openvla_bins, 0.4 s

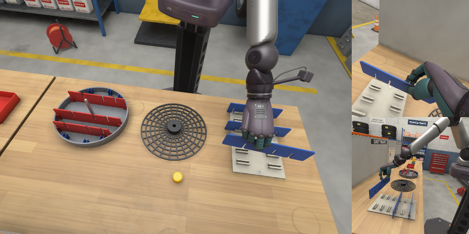R 244 74 548, 19 66 73, -20 75 -63, 0, tips 15 39 124, 24 53 125, 6 53 125, -10 40 58, -21 40 53. Base. Camera 630, 5 -58 -82

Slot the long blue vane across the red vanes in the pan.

60 98 131 125 158 170 0 128 128 128 128 128 128 128 128 128 128 129 127 128 129 127 128 128 128
